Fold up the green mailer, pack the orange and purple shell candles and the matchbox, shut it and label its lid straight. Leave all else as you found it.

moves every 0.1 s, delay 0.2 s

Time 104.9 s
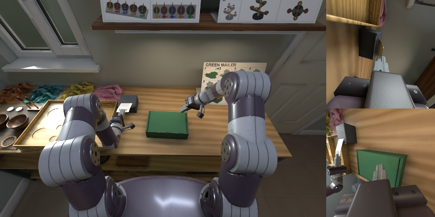C550 R530652379444581519583553519000e556556320 L441655380501521598500402521000e441574318 E500550

L539494460500501500500
L548497472500501500500
L556499486500501500500
L561500496499501500500
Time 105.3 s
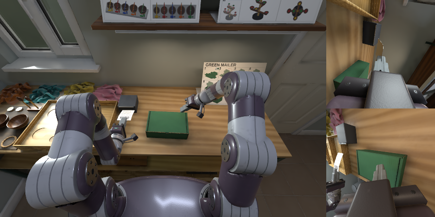C550 R530652380444581519583553519000e556556320 L451648360502523597500403523000e449567311 E500550

L563501500499501500500
L563501500
L563501500499501500500
L562501500499502500500
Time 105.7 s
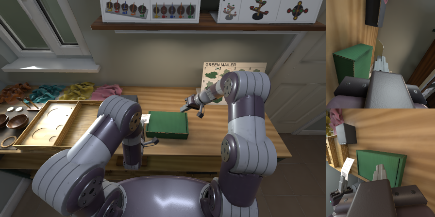C550 R530652380444581519583553519000e556556320 L476648357503524597501403524000e477566305 E500550

L562501501499502500500
L557502501498501499500
L535510500
L511518499
